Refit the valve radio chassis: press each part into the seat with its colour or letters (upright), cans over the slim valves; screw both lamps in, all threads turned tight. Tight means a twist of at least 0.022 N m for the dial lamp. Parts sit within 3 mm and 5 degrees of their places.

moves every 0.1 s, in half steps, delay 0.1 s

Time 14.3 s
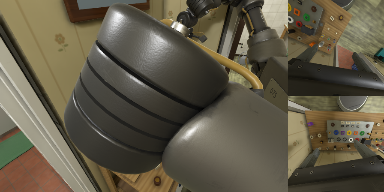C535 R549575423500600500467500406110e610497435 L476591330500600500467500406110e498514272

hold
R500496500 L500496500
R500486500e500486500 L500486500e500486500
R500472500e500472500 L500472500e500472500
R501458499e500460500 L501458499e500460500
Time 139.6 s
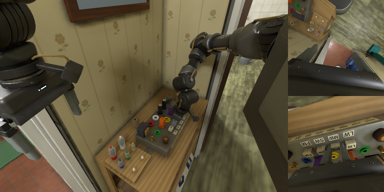C535 R535651388478596515444500417026e574552430 L450555299500600500471500404110e473479243

R501498499
R501496499
hold
hold
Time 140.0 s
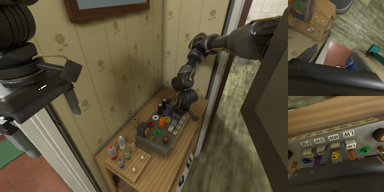C535 R535651388479597514444500417026e573552430 L449556300500600500471500404110e473479242

hold
R501496499499498499510
R501496499499498499508
hold
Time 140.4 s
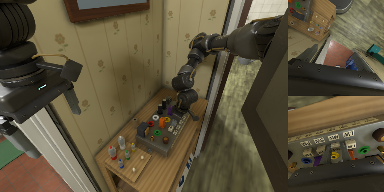C535 R535651388479597514444500417035e573552430 L449555300500600500471500404110e473479242

hold
hold
hold
R499502501
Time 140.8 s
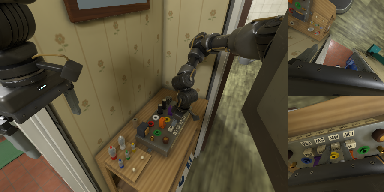C535 R536650388479597514444500417034e574552430 L449555299500600500471500404110e473479243

hold
hold
hold
R500476497499498499500
R496450496499494499500
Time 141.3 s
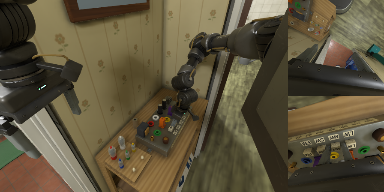C535 R535651388479597514444500417034e574552430 L449555299500600500471500404110e473479243

R482430486497482494500
R465428473496470490500e442456498
R440440460496464490500e414462485
R421458448496462487500
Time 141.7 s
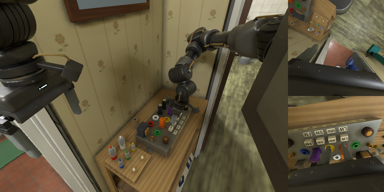C535 R532638385481598509455500411034e568545431 L449555300500600500471500404110e473479243

R414478443496462487500
R410490439496462487500
R411498440498462489500
R411498440499462487500e397492439
